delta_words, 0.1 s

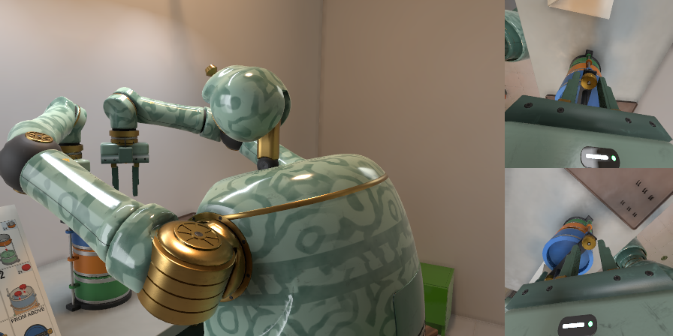R -311 211 1047, 0 100 0, 94 0 33, 33. L -401 237 926, 0 100 0, -80 0 60, 33. Base. Camera 462, 0 14 99, 100 -1 0

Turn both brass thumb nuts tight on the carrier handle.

R down 12 near 1 tipaway 0 L down 1 ccw 23 B500500500
